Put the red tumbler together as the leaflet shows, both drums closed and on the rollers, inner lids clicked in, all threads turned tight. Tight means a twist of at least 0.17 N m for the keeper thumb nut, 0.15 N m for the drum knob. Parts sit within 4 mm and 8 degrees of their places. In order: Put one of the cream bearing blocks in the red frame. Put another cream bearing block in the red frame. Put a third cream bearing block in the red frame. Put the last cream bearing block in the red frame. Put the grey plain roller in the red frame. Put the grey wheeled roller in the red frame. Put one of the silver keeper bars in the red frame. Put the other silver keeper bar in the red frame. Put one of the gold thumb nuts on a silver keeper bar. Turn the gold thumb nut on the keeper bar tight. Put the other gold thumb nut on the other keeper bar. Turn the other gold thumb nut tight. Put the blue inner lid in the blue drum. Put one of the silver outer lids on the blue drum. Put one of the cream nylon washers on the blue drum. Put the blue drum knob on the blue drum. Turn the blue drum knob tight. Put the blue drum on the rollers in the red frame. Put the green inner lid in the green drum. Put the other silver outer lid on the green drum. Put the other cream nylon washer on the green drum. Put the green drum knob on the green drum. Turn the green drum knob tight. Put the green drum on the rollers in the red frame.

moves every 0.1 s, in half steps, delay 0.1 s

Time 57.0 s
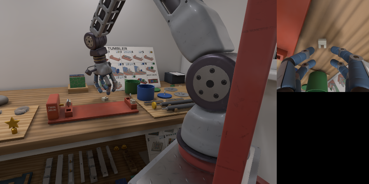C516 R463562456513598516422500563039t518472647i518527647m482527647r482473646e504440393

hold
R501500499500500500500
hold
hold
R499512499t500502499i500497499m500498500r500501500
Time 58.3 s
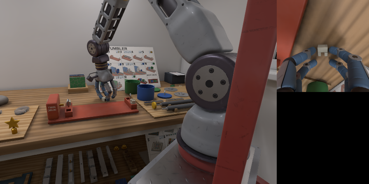C516 R463570455511598514423500563032t518476647i518523646m482524647r482476647e502443396

hold
Rt500502500i500498500m500497500r500502500
Rt500506500i500495500m500494500r500506500
Ri500495500
Rt500506500i500495500m500494500r500506500
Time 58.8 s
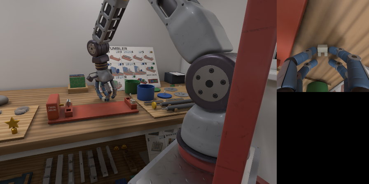C516 R463570455511598514423500563026t518479647i518521647m482521647r482479647e502443396

Rt500503499i500496499m500496499r500504499
Rt500504498i500494498m500494498r500505498
R500498500t500505498i500493498m500494498r500505498
R500492500
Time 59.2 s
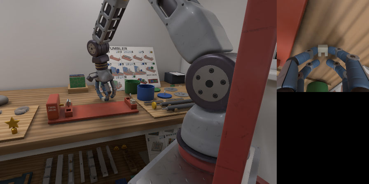C516 R463570455511598514423500563021t518482646i518519646m482515646r482485646e502443396

R500484500t500504499
R500476500
R500472500501502499500
R499480499506504491500
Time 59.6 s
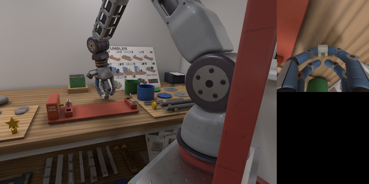C516 R463566455511598514423500563020t518482646i518519647m482512645r482487645e503442395

R497492497511506483500
R494498494519510474500
R493498493526512467500
R491498494529512464500
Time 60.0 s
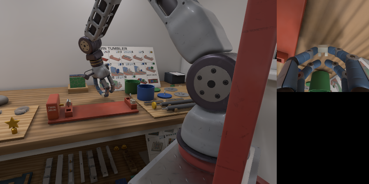C516 R463564455526594523427504568020t518482646i518519647m482512645r482487645e500442393

R491498494532512464500
R491500494535514464500
R493500493535512464500
R493500493535510464500
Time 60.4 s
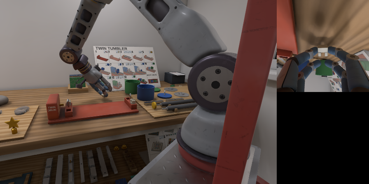C516 R462563454552576540435505576020t518482646i518519647m482512645r482487645e487450390

R493500493534510468500
R494502497528508474500
R497502497520506480500
R497502497510502490500
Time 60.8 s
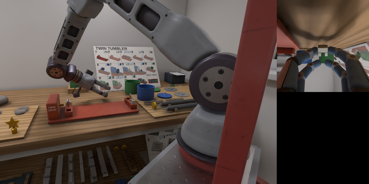C516 R461563453569552550441500581020t518482646i518519647m482512645r482487645e475461389

hold
R501500501501500499500
hold
hold
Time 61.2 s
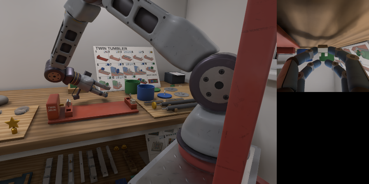C516 R461563453571548551441500581020t518482646i518519647m482512645r482487645e473464388

R506502503
R513506507
R516512510
R511516508
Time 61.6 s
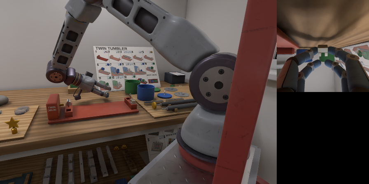C516 R463564454571548551442500581020t518482646i518519647m482512645r482487645e473464389

R504516504
R499512499
R493508496
R490506493
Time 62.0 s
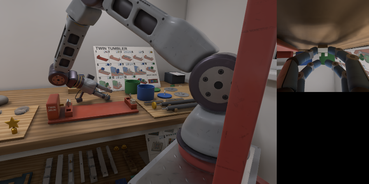C516 R463567455571548551442500581020t518482646i518519647m482512645r482487645e473466390

R491504494
R493504496
R494504494
R494504494
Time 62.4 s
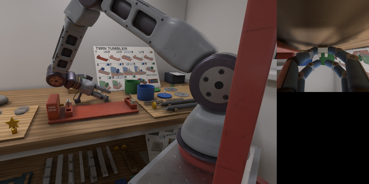C516 R462568453571548551441500581020t518482646i518518647m482512645r482487645e472467390

hold
hold
hold
Rt500502499i500497499
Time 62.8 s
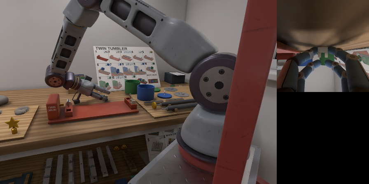C516 R461568453571548551441500581020t518482646i518519647m482512645r482487645e471467389

Rt500501500i500499500
Rt500499500i500501500m500501500r500499500
hold
Rt500499500i500501500m500502500r500498500
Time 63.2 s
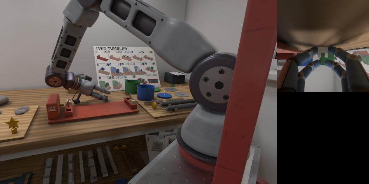C516 R461568453571548551441500581023t518481647i518520647m482512645r482487645e471467389

Rt500498500i500502500m500502500r500498500
R500494500t500495500i500505500m500506500r500494500
R500486500t500492500i500508500m500512501r500489501
R500478500t500491500i500509500m500514501r500486501
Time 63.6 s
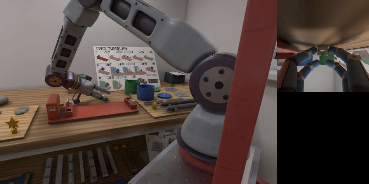C516 R461567453571548551441500581029t518477647i518523647m482516645r482483645e471467389

R500474500500502503500t500494500i500506500m500512501r500489501
R501478501497504511500
R504486501495508520500r500497501
R507488501493512530500
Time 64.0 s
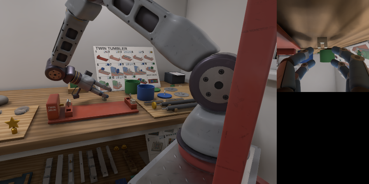C516 R461563453569553549443498582044t518470647i518530647m482529646r482471646e474463389

R507486501491516538500
R507484501489520543500
R509486503488522544500
R509486503485524544500
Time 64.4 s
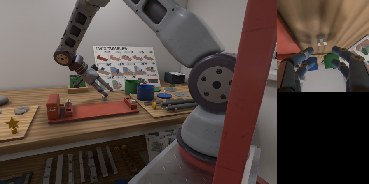C516 R462560453557574537456489589044t518470647i518530647m482530646r482470647e484453389

R511488503484526543500
R511492503482528541500
R509494503482528541500
R509498503481526537500
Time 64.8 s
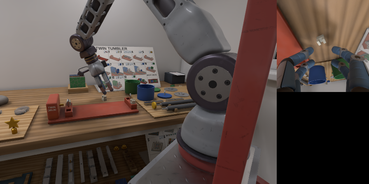C516 R464559453535592517479490597044t518470647i518530647m482530646r482470647e496444391

R509502503482524533500
R507510501485518524500
R506514500490512516500
R503512500496506507500
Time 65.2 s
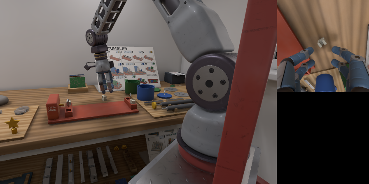C516 R465560453516599502495499600044t518470647i518530647m482530646r482470647e505441395

hold
hold
hold
R496512499t500503500i500497500m500497501r500503500
R493524499t500504499i500494499m500495500r500506499
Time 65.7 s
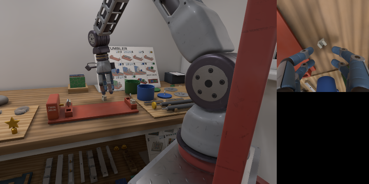C516 R465561453514599501497500600044t518470647i518530647m482530646r482470647e505441396

R493530499t500501500i500498500m500499500r500501500
R499524499t500501500i500499500m500499500r500501500
R501518499
R500512500
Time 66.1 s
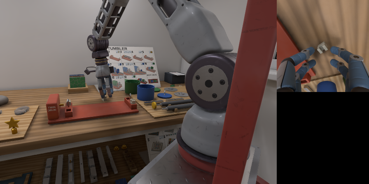C516 R464566453514599501497500600038t518472647i518527647m482527646r482473647e503444398

R499508501
hold
hold
hold
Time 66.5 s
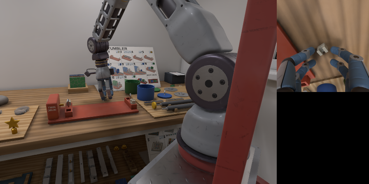C516 R464568453514599501497500600038t518473647i518527647m482527647r482473647e502444398

Rt500503500i500496500m500496500r500503500
Rt500505500i500495500m500495500r500505500
Rt500505500i500495500m500495500r500505500
Rt500505500i500495500m500495500r500505500
Rt500502499i500497499m500497499r500503499
Rt500503499i500494499m500495499r500505499
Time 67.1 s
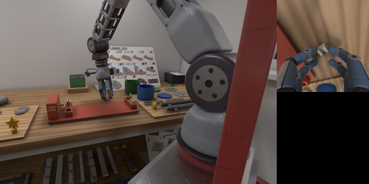C516 R464568453514599501497500600027t518479647i518522647m482521647r482478647e502444398

R500496500t500504499i500494498m500495499r500505499
R500488500m500496499
R500480500
R500474500
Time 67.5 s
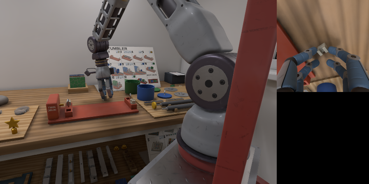C516 R464567453514599501497500600025t518479646i518520646m482516646r482484646e503444398

R507468496500502500500i500495499
R520462488500504500500
R541458478499510501500
R562452465499516501500
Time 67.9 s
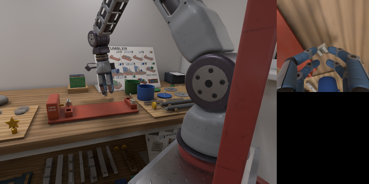C516 R466560451514599501498500600025t518479647i518521647m482516645r482484645e506440395

R580454455500518500500
R591460449499520499500
R590476451499522499500
R579498457499520499500
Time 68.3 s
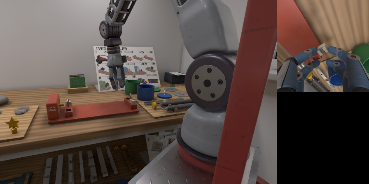C516 R482551442513599498511500599025t518479647i518521647m482515645r482484645e519429385

R558520467499514499500
R532536481501508499500
R514534491
R506518497
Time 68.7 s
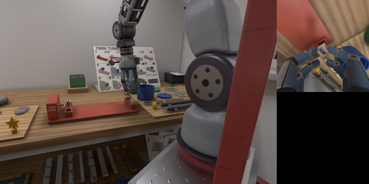C516 R495554435513599497523500597025t518479647i518521647m482516645r482484645e525426381

hold
hold
hold
R500506503487500507500
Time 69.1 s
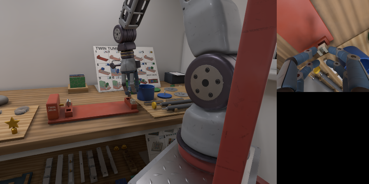C516 R496556435514599497523500597025t518479647i518521647m482515645r482484645e524426382

R501510504476502516500
R502512507475502517500
R503510506480500514500
R501508504489500509500
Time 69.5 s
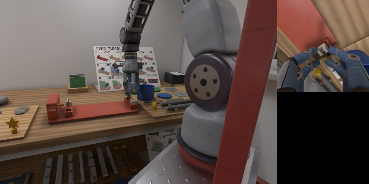C516 R496558435504598483523516596025t518479647i518521647m482515645r482484645e525428387

hold
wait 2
R501500501
R503502500
hold
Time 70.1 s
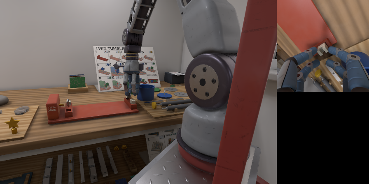C516 R496559436501598479522520595025t518479647i518521647m482515645r482484645e526430390

R501504501
hold
R501502504501500499500
R500502500510500493500
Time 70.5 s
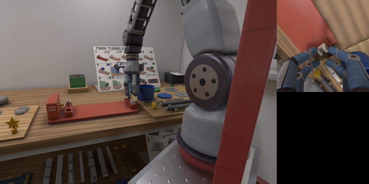C516 R496559436501598479522520595025t518479647i518521647m482515645r482484645e526430390

R496504496518500487500
R493502493520500486500
R496502493517500488500
R499502496511500494500
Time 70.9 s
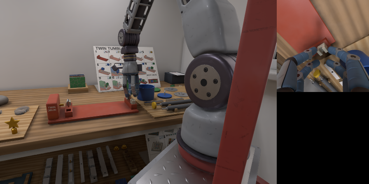C516 R496560435509599490523508597025t518479647i518520647m482515645r482484645e524429387

hold
hold
hold
R499502499501500496500
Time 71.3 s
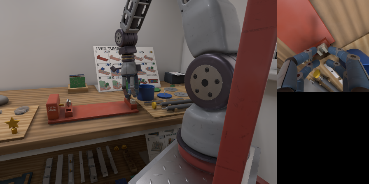C516 R496560435511599494524503597025t518479647i518520647m482515645r482484645e523428385

R499504499503500491500
R497506500
R499508499501500499500
hold
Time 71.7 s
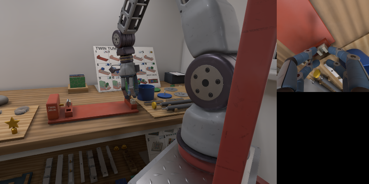C516 R495561435515599496524501597025t518479647i518520647m482515645r482484645e522429385

R500504500
hold
hold
hold
Rt500502499i500498499
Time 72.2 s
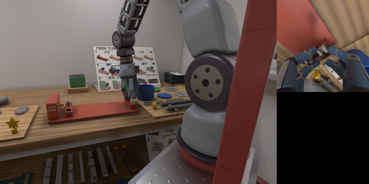C516 R495562435515599496524500597027t518478647i518520647m482515645r482484645e521429386

Rt500499500i500499500
Ri500501500m500501500r500499500
Rt500499500
Rt500499500i500501500m500502500r500498500
Rt500499500i500502500m500502500r500498500
Rt500497500i500504500m500504500r500496500
Rt500498500m500503500r500497500
R500494500t500499500i500502500m500504501r500495501
R500486500m500504501r500496501
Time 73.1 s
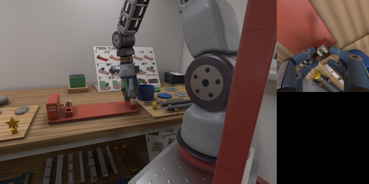C516 R495562435515599496524500597034t518475647i518524647m482520645r482480645e521429386

R500478500m500504501
R501470501r500498501
R506454506501502499500r500498500
R516438513500504500500
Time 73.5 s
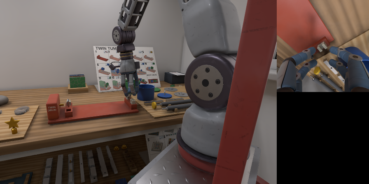C516 R496556435515599496524500597034t518475647i518525647m482523646r482477647e523427383

R537430533500508500500
R562430554500514500500
R581446568500518500500
R593464577501520501500
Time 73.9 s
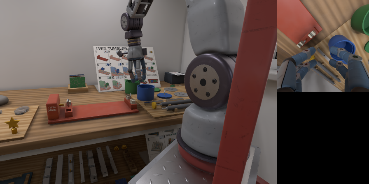C516 R506541444514599495532500595034t518475647i518525647m482524646r482475646e531424379

R597480578501520501500
R603488575500520500500
R606498572501522499500
R607504568501522499500
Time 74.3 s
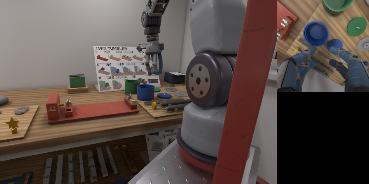C516 R528537460512599493546500589034t518475647i518525647m482524646r482475646e539425385

R607510565501520499500
R610514562501520499500
R612516559501522499500
R614520555500522500500
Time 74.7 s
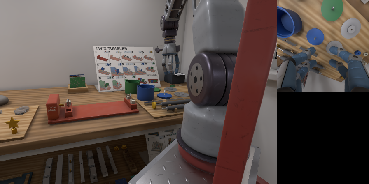C516 R552539474511599492560500580034t518475647i518525647m482524646r482475646e547430396

R614522552500522500500
R614524549501520499500
R615528545501520499500
R616532541501520499500
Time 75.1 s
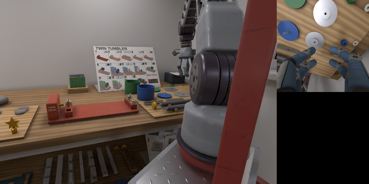C516 R577544485509599490572500570034t518475647i518525647m482524646r482475646e558437407

R618534537501520499500
R615536534500520500500
R611542530500520500500
R604544526500518497500
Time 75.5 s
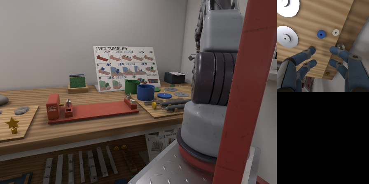C516 R602552493507599488582501558034t518475647i518525647m482524646r482475646e571448417

R581542517500514497500
R551540511501508499500
R523524505
R507508501
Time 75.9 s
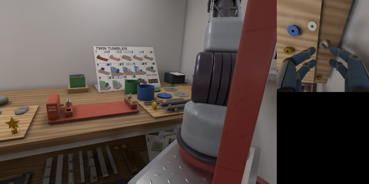C516 R617561496507599488587500550034t518475647i518525647m482524646r482475646e581459424

hold
hold
R500502500t500498500i500502500m500503500r500498500
R500506500
R500512500i500502500r500498500
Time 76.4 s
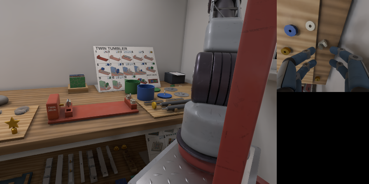C516 R618561497507599488586500550035t518474647i518525647m482525646r482475646e582460424

R500518500500502500500
R500522500
R500522500500500500500
R500520500
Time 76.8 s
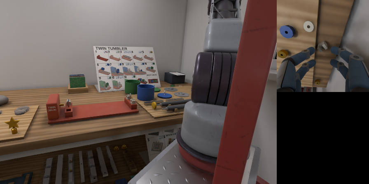C516 R618565497507599488587500550038t518473647i518527647m482527646r482473646e582461425

R499514501
R499506501
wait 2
Rt500504500i500496500m500497500r500503500
Rt500505500i500495500m500496500r500505500
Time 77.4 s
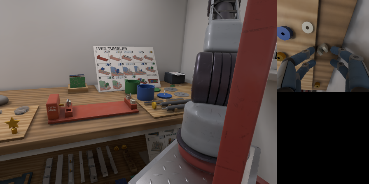C516 R617568497507599488587500550038t518473647i518527647m482527646r482473646e582463426

Rt500505500i500495500m500496500
Rt500505500i500495500m500496500r500505500
Rt500503500m500496500r500504500
Rt500504499i500495498m500496499r500504499
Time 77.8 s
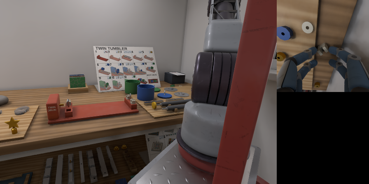C516 R617568497507599488587500550027t518479647i518522647m482522646r482478646e582463426

R500496500i500495498m500497499r500503499
R500488500t500505498i500493498m500496499r500504499
R500480500
R500474500
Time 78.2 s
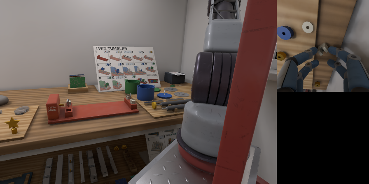C516 R617567497507599488587500550025t518480647i518521646m482518645r482482646e582462426

R489466492500498500500t500504499
R469456481500496500500
R439452465500492500500
R409458450500488500500
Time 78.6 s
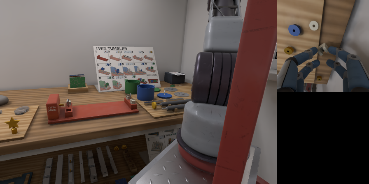C516 R614559495507599488586500551025t518480647i518521647m482516645r482484645e580457422

R390464438499486501500
R385470435499484501500
R383476434501484501500
R382480432501484501500
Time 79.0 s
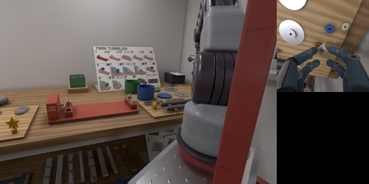C516 R592551483508599489580500560025t518480647i518521647m482516645r482484645e567441410

R382482432499486501500
R380484434499486501500
R380484434499484501500
R382486432499484501500
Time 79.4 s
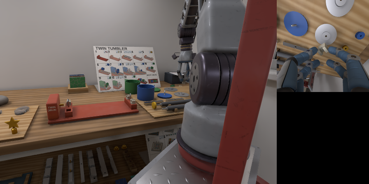C516 R566547468510599491573499569025t518480647i518521647m482516645r482484645e554430397

R380488434499484501500
R380490434499484501500
R380492434499484501500
R380492434499484501500
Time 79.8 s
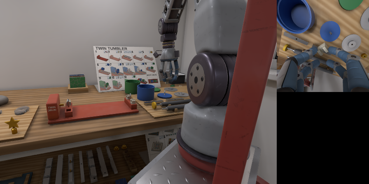C516 R540545453511599492564499577025t518480647i518521647m482516645r482484645e544424384

R380494434499486501500
R380496434499486501500
R379496432499484501500
R378498434499484501500
